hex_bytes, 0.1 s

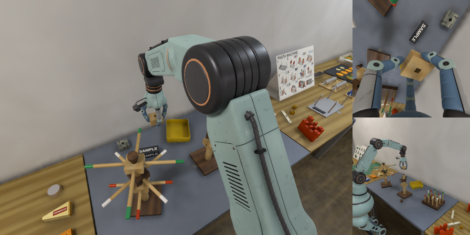R -84 486 525, -1 100 0, -33 -1 95, 45, tips 0 -27 147, 32 13 149, -28 12 149. Base. Head -29 42. Camera 730, 0 67 74, 100 0 0

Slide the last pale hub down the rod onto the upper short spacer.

71F7827677DF7FF7CDC88800800800800800800800800800800800800800800
